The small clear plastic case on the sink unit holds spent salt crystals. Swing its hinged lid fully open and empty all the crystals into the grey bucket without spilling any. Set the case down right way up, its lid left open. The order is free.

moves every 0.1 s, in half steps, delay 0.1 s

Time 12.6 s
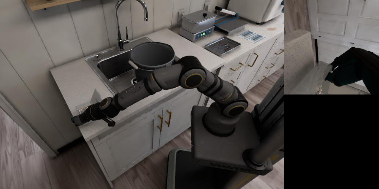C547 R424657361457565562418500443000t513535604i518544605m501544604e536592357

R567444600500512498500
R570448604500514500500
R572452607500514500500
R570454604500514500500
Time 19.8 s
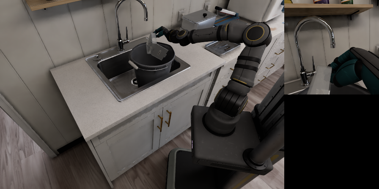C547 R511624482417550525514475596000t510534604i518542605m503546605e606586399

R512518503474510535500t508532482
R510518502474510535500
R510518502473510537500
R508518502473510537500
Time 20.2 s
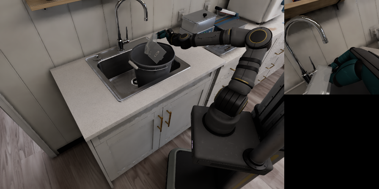C547 R514626483409534523523495597000t511534604i517542605m501545605e613593403

R506520501473508537500
R504520499473508537500
R502520498475506537500
R502520498475508535500
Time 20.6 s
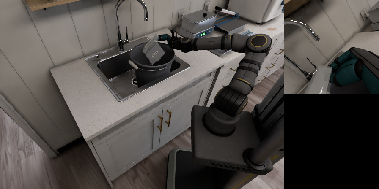C547 R515629483404517524527517595000t511534604i517542605m501545605e618602407

R500518498478506532500
R500512498485504521500
hold
hold
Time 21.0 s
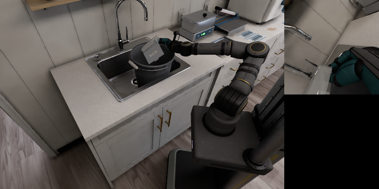C547 R515632483404501527526534590000t511534604i517542605m501545605e622612410

hold
R498488502507496487500
R498476502516492477500
R496464499524488468500
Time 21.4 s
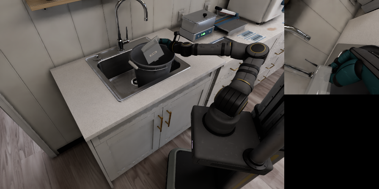C547 R516632483404501526525534590000t511534604i517542605m501545605e622612410

R497462497526486467500
R492460492526486465500
R487460487526486465500
R480460479528486465500
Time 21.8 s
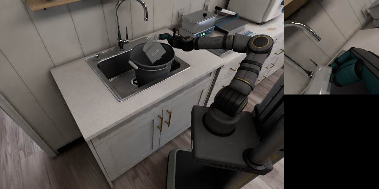C547 R515626482404517520523516596000t511534604i517542605m501545605e618600405

R477462474528484467500
R473462467528484467500
R468462460526484467500t509532481m503488493
R462462452528484467500
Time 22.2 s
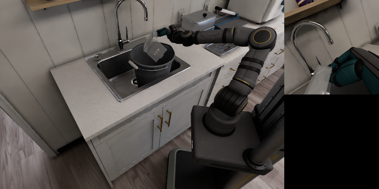C547 R512620478407534516515495599000t511534604i517542605m501545605e613589399

R457464447528482469500
R453466444528482469500m498490495
R450470439528482469500
R447476435530482470500
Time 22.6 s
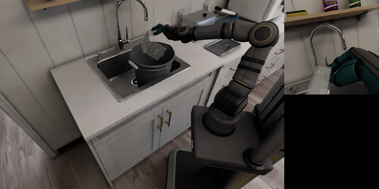C547 R505614469414549514502476597000t512534604i517542605m507545605e605580390

R444484430530480470500
R443492427530480470500m498489494
R441498425527480471500
R438504422529480472500
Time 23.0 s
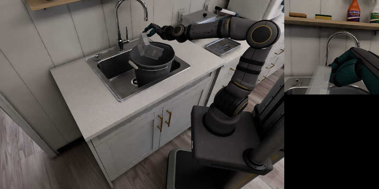C547 R496611457423562514485460591000t512534604i517542605m505545605e597574381

R438510420529478472500
R435516417529478472500
R435520417529478472500
R433524415529478474500e458494470
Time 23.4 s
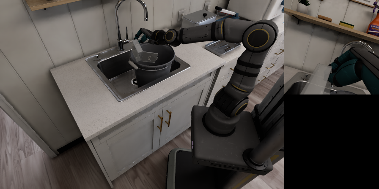C547 R486613443432572517467449579000t511534604i517543605m501544605e589571374

R433526415529478474500e460498478
R432530413529476474500
R432532411531476474500
R432534411530476476500
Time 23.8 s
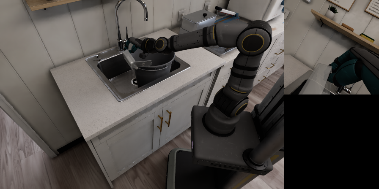C547 R474617428442578522448444564000t512534604i517543605m501544605e582570369

R434534411530476476500
R434536413528474476500
R434536413528474476500
R433536415530474476500
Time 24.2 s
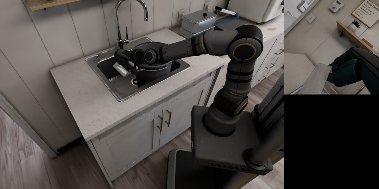C547 R463624413451582529431443544000t512534604i517543605m501544604e571571361

R435536415530474478500
R437538416530474478500
R441538419530474478500
R442538421530472478500
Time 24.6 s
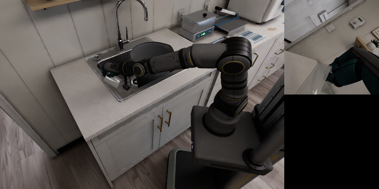C547 R451630398457582537418447522000t512534604i517543605m501544604e561575350

R444536423530472478500
R445536428529472480500
R447536428529472480500
R450536431529472480500
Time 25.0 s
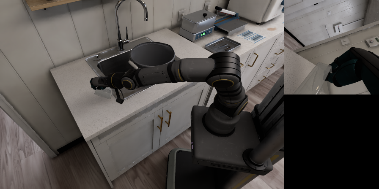C547 R441637384461580545410457499000t513534604i517543605m502543604e552581342

R453536436529470480500
R456538441529470482500
R458538443529470482500
R461536448529470482500
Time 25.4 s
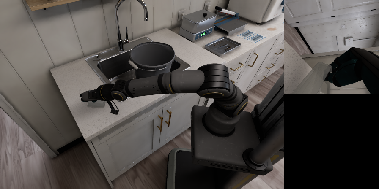C547 R432644373462576553407471476000t513534604i517543605m502543604e546587339

R464536451529470482500
R469538456528468484500
R472542461526470483500t505532482i498477487
R477552468524474487500
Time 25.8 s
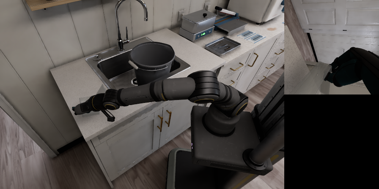C547 R426650364460570559411487456000t513534604i517543605m502543604e540593339

R483562476519480490500
R491562486512488494500
R497554495
R500538500
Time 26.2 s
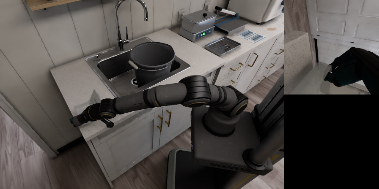C547 R422660359457566562418500443000t513534604i518543605m502543604e535598339

R500526502
hold
hold
R502500500
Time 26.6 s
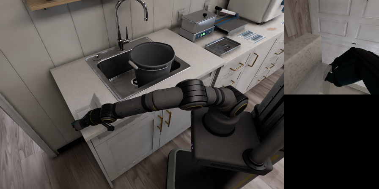C547 R422666359457565562418500443000t513534604i518543605m502543604e534601339

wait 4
R502500502t504532481i498477486m503490494
R501500504
hold
hold
hold
R502500500t503525488i499482491m503492496
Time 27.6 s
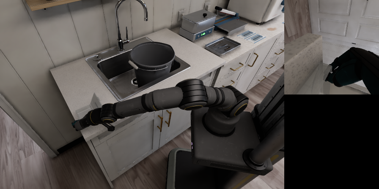C547 R422666359457566562418500443000t512534604i517543605m501543604e534601339

Rt501509497i500494498m501497499
R502500498t500499500i500501500m499500500
R502500498t500499500i500501500m498501500
R502500498t500499499i500502499m499502499
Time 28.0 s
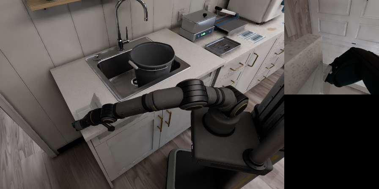C547 R422666358457565562418500443000t512532605i518544606m501544605e534601339

R502496498t500499499i500502499m500502499
R502488498t501495500i500506500m500506500
R505474497t501488500i500512500m500511501
R510452492t501485501i500516501m501514501
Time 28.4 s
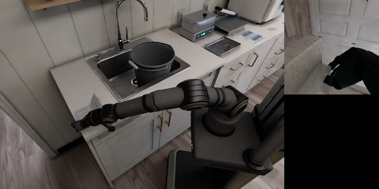C547 R423665358457566562418500443007t512529604i517549605m501548604e534600338

R517430488t500483500i500518500m501517500
R531410482t500483500i500518500m502519500
R543398481t500482500i500518500m502519501
R556396478t501484500i500518500m501519500
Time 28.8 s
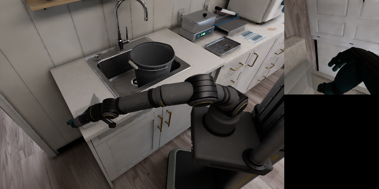C547 R426653355457565562418500443048t512509605i517570605m502569605e539595337

R558402479t500483499i500516499m501517500
R551418483
R540438489
R522464495
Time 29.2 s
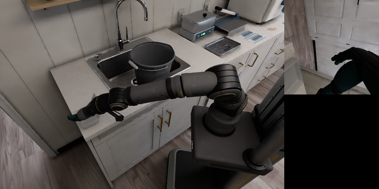C547 R436637351456565562418500443080t512491604i518588605m503588605e551585336

hold
hold
R500498502
hold
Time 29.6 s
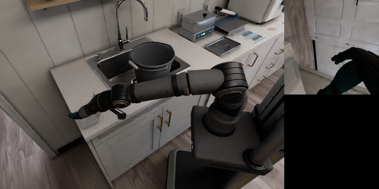C547 R438634351457566562418500443080t512490603i518588605m503589605e555583335

hold
hold
hold
hold
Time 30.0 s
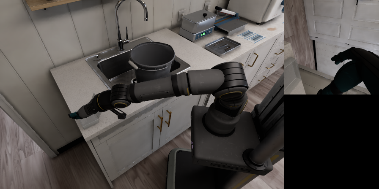C547 R438633351457566562418500443080t512490603i518588605m503589605e555583335

hold
hold
hold
hold
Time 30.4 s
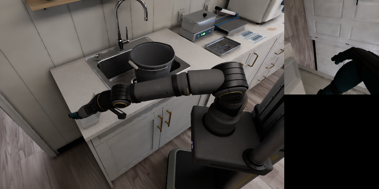C547 R438633351457566562418500443080t512490603i518588605m503589605e555583335

done
